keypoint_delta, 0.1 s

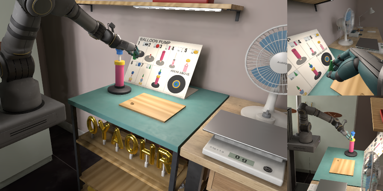R -33 202 1014, 33 65 68, 90 1 -44, 10, tips 13 24 105, 18 46 105, 3 46 106. Base. Camera 1300, 2 38 93, 100 -5 0

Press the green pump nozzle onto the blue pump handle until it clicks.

R472454528495499499478499511t500510498i499495498m501495498 B500500500
